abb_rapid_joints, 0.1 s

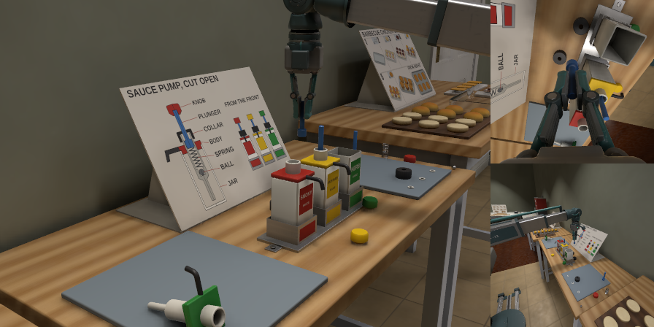R joints -4 100 138 137 0 -100 -105, 773 55 206, 0 0 -100, -95 -33 0, 8. Torso joints 639. Base. Camera 225 993 425, 57 -77 -29, -80 -59 -1
MoveAbsJ [-4.4,99.7,137.8,137.1,-0.3,-99.5,-104.7], vmax, fine, tool0;
g_MoveTo 8.4;
Set_torso [639.4];
Set_base [0.0,0.0,0.0];

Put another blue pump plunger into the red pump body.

MoveAbsJ [-10.3,100.9,128.8,128.1,0.1,-100.8,-98.7], vmax, fine, tool0;
g_MoveTo 0.0;
